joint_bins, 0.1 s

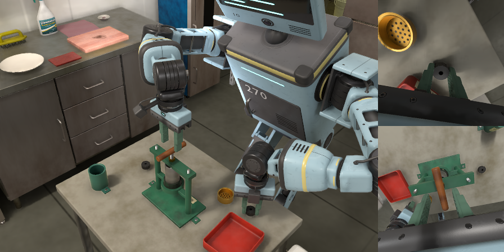R joints 135 7 -90 68 -76 98 -118, 555 -5 242, 0 -1 -100, 0 -100 1, 44. L joints 120 46 -107 122 -99 76 114, 416 191 19, 0 0 -100, -61 79 0, 27. Torso joints 382. Base. Camera 1035 571 857, -55 -58 -60, -73 69 0

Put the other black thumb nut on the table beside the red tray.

128 128 128 128 128 128 128 101 128 128 128 128 128 128 128 154 128 128 128 128
